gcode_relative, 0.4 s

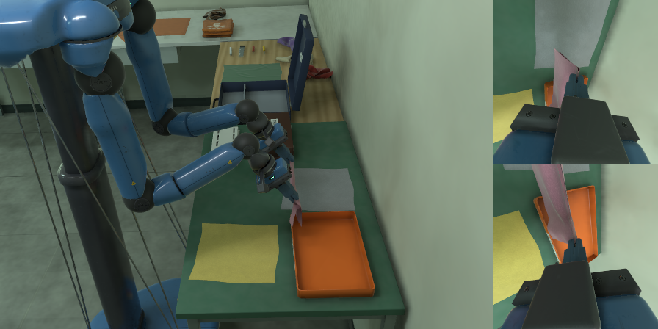R 535 -114 174, 59 1 -81, 81 0 59, 2. L 534 88 175, 58 0 -81, 81 0 58, 3. Base. Camera 453 -1264 1070, -4 83 -56, 100 1 -5

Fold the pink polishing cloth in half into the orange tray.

T1 G91 G1 X40.1 Y-42.4 Z0.4 A0.0 B-1.7 C-0.3 S3.5
T2 G91 G1 X40.1 Y-42.8 Z0.7 A-0.1 B-2.4 C0.1 S3.7
